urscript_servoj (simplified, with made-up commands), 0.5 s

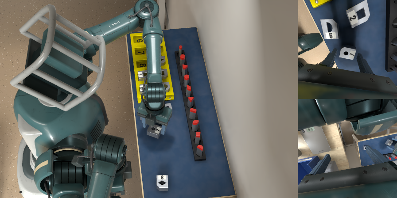R joints 169 76 -110 134 -33 115 -111, 180 -281 304, 0 0 -100, 0 100 0, 110. L joints 96 29 -107 124 -93 76 154, 324 74 20, -1 0 -100, 87 -50 -1, 62. Torso joints 373. Base. Camera 218 -812 1429, 6 58 -81, 99 -11 -1
right: servoj([2.9580, 1.3213, -1.9221, 2.3473, -0.5803, 2.0044, -1.9407])
right: rq_move(0)
left: servoj([1.6835, 0.5132, -1.8642, 2.1692, -1.6152, 1.3210, 2.6937])
left: rq_move(112)
set_torso([0.373])
set_base([0.000, 0.000, 0.0000])

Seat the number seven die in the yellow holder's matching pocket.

left: servoj([1.6595, 0.5066, -1.8824, 2.1608, -1.6497, 1.3070, 2.6983])
left: rq_move(167)
